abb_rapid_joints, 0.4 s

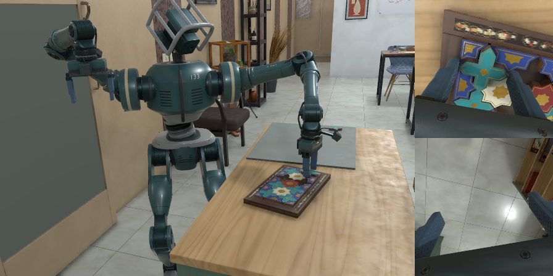R joints -25 134 46 93 -49 98 -147, 412 -290 1154, 0 0 -100, 0 100 0, 110. L joints -53 118 30 93 -74 63 68, 450 431 845, 1 1 -100, 75 -66 0, 63. Torso joints 329. Base. Camera 1574 -29 1384, -94 8 -32, 10 99 -5
T_ROB_R: MoveAbsJ [-24.7,134.4,46.3,93.1,-49.3,98.3,-146.6], vmax, fine, tool0;
T_ROB_R: g_MoveTo 110.0;
T_ROB_L: MoveAbsJ [-53.3,118.4,29.6,93.1,-73.7,62.6,67.6], vmax, fine, tool0;
T_ROB_L: g_MoveTo 63.1;
Set_torso [329.5];
Set_base [0.0,0.0,0.0];

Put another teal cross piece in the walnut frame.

T_ROB_L: MoveAbsJ [-54.2,118.7,29.4,93.0,-73.8,61.6,67.7], vmax, fine, tool0;
T_ROB_L: g_MoveTo 78.1;
Set_base [0.1,-0.1,0.0];
